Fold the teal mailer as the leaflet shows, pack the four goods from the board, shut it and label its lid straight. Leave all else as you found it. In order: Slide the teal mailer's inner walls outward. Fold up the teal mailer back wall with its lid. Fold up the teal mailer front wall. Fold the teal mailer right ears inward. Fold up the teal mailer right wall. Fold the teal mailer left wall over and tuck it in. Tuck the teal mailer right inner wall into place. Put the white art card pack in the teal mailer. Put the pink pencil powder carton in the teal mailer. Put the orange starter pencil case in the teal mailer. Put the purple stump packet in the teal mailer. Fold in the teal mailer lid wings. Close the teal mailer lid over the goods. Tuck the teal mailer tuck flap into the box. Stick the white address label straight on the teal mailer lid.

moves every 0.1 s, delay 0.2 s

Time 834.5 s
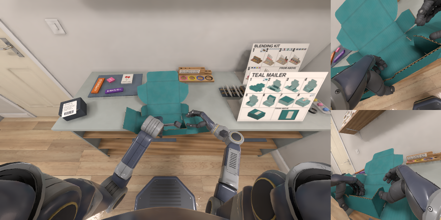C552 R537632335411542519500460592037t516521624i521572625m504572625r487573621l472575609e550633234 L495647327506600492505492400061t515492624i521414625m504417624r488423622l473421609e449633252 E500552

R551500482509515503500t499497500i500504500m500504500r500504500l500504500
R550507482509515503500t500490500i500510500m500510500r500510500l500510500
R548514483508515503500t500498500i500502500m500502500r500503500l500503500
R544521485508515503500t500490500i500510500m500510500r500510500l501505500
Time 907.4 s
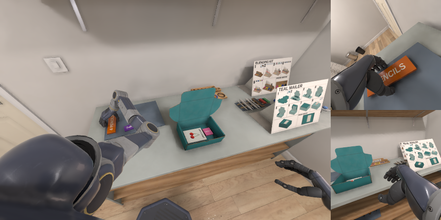C544 R613619284441560554542465584052t515513625i521580626m504580626r487581622l473583609e568635223 L407649375500600500596500528062t515492624i521415626m504414625r487415622l472414609e480606319 E526544

Lt500496500i500503500m500501500l500503500
Lt501489498i500504499m500500499r500502500
L500500499t501483497i500506499m500501499r500503499
L500491499i500507499
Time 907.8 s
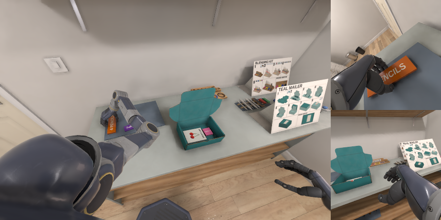C544 R613619284441560554542465584052t515513625i521580626m504580626r487581622l473583609e568635223 L407649375500600500596500528049t515486624i521422625m504421625r487422622l472422610e480606319 E526544

L500478499t500483498i500511499m500506500l500504500e504490506
L502462499500501500500r501503500e508485508
L507455496500504500500m500506499
L521462489500509500500t500483497m500505499
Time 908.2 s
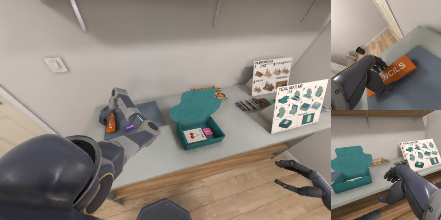C544 R613619284441560554542466584052t515513625i521580626m504580626r487581622l473583609e568635223 L408640375500600500596500527047t516484624i521422625m504422625r487422621l472425610e482603321 E526544

L535476481500513500500
L543488477500515500500
L546494477500516500500e531516464
L546497477500516499500e528515461
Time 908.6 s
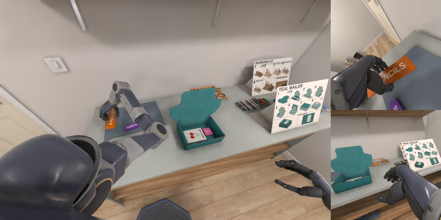C544 R613619284441560554542466584052t515513625i521580626m504580626r487581622l473583609e568635223 L419629369500600500599500513047t516484625i521422626m504422625r488422622l472426610e490604317 E526544

L546498477499515499500e522516460
L545498477499515500500e517516459
L545498477499515500500e513515458
L546498477500515500500e509513458
